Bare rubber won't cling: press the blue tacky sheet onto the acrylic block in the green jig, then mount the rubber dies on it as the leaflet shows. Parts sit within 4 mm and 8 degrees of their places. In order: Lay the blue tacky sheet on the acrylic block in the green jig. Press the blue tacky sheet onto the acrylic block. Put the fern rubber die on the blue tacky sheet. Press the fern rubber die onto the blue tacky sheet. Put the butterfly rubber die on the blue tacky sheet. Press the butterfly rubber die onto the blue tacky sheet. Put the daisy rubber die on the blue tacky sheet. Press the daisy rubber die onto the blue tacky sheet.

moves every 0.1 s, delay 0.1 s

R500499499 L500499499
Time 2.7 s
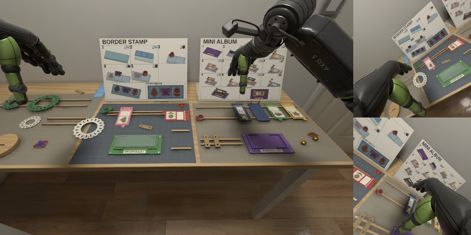C542 R550561363500600500500500600096t515488623i521606624m504606625r487607622l472604602e602551298 L429542323500600499500499400096t515512623i521394624m504394625r487393622l472396602e383507239

R500497499 L500497499
R501492499e500494500 L501493499e500494500
R501486499e501487500 L501487499e500487500
R500480499e501481500 L501480499e500481500
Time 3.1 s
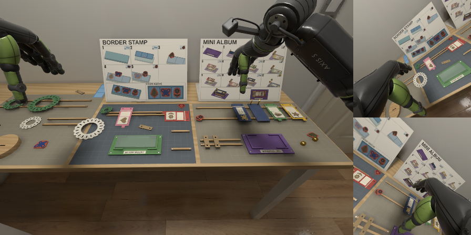C542 R550560363500600500500500600096t515488623i521606624m504606625r487607622l472604602e602552298 L429541323500600499500499400096t515512623i521394624m504394625r487393622l472396602e383507239

R500477499e500478500 L500476498e500479500
R500473499e499477501 L500473498e501477499
R501475499e499478500 L500475499e501478500
R501478498e500479500 L501478499e500479500
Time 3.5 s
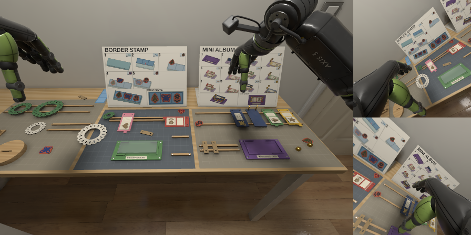C542 R550559363500600500500500600096t515488623i521606624m504606625r487607622l472604602e602551298 L429540323500600499500499400096t515512623i521394624m504394625r487393622l472396602e383507239

R501479498e501480500 L501479499e500479500
R500478499e500479500 L501478499e500479500
R500478499e500479500 L500477498e500479500
R500478499e500479500 L500478498e500479500
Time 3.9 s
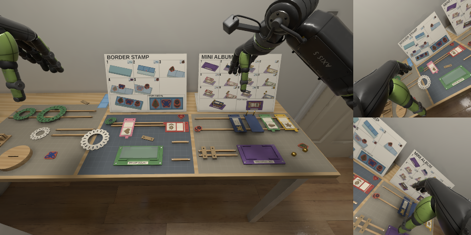C542 R550559363500600500500500600096t515488623i521606624m504606625r487607622l472604602e602551298 L429540323500600499500499400096t515512623i521394624m504394625r487393622l472396602e383507239

R500478499e500479500 L500478499e500479500
R500479499e500480500 L501479499e500480500
R501479498e500481500 L501480499e500480500
R501479498e500481500 L501480499e500480500
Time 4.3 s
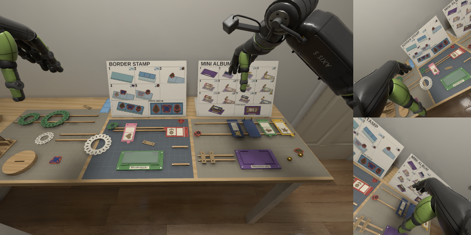C542 R550559363500600500500500600096t515488623i521606624m504606625r487607622l472604602e602551298 L429540323500600499500499400096t515512623i521394624m504394625r487393622l472396602e383507239

R501479499e500480500 L500479499e500480500
R500479499e500480500 L500478498e500480500
R500481499e500481500 L500481498e499481501
R500486499e502484499 L501485499e498482501
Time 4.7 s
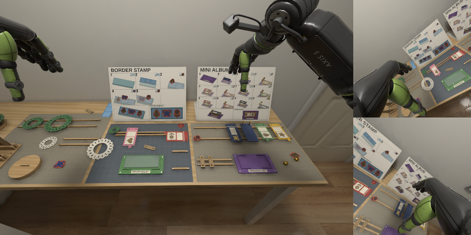C542 R550559363500600500500500600096t515488623i521606624m504606625r487607622l472604602e602551298 L429540323500600499500499400096t515512623i521394624m504394625r487393622l472396602e383507238

R501492499 L501492499e499488501
hold
R501499498
hold
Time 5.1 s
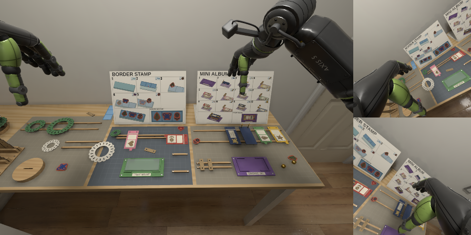C542 R550561363500600500499500600096t515488623i521606624m504606625r487607622l472604602e603551297 L429542323500600499500499400096t515512623i521394624m504394625r487393622l472396602e382507238

hold
hold
L500498499 B502502498
B507509493
